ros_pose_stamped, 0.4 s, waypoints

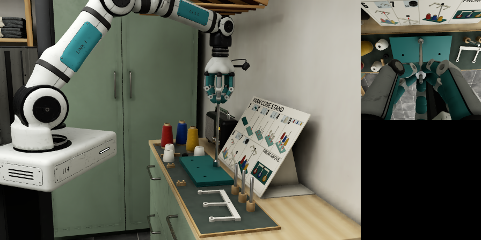R 423 497 281, 0 0 -100, -42 -91 0, 15, tips 0 -16 147, 15 -5 147, 10 12 147, -9 13 147, -15 -4 147. Base. Camera 691 -740 463, -31 93 -20, 95 32 1
pose: {position: {x: 0.4226, y: 0.4968, z: 0.2812}, orientation: {x: 0.977, y: -0.213, z: 0.000, w: 0.002}}
gripper: {position: 0.0152}
thumb: {thumb_x: 0.0000, thumb_y: -0.0157, thumb_z: 0.1468}
index: {index_x: 0.0150, index_y: -0.0052, index_z: 0.1469}
middle: {middle_x: 0.0095, middle_y: 0.0124, middle_z: 0.1471}
ring: {ring_x: -0.0085, ring_y: 0.0129, ring_z: 0.1474}
little: {little_x: -0.0149, little_y: -0.0041, little_z: 0.1469}
base: {forward: 0.0000, left: 0.0000, turn_left: 0.000}

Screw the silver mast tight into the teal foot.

pose: {position: {x: 0.4228, y: 0.4969, z: 0.2812}, orientation: {x: 0.995, y: -0.103, z: -0.002, w: 0.001}}
gripper: {position: 0.0221}
thumb: {thumb_x: 0.0000, thumb_y: -0.0208, thumb_z: 0.1458}
index: {index_x: 0.0191, index_y: -0.0068, index_z: 0.1459}
middle: {middle_x: 0.0118, middle_y: 0.0164, middle_z: 0.1459}
ring: {ring_x: -0.0118, ring_y: 0.0169, ring_z: 0.1462}
little: {little_x: -0.0194, little_y: -0.0058, little_z: 0.1458}
base: {forward: -0.0001, left: 0.0001, turn_left: 0.000}
